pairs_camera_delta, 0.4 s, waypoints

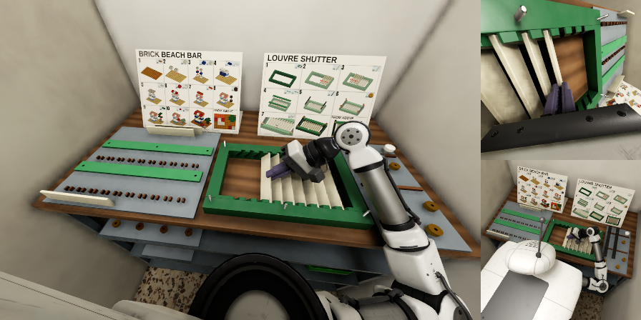R 94 45 493, -70 44 56, -71 -55 -45, 6. Base. Camera 1240, 0 -70 -72

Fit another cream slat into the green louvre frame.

position x=+0 y=+0 z=+0 rotation rx=+0.0 ry=+0.1 rz=+0.0 grip=+15 | base forward=+0 left=+0 turn_left=+0.0
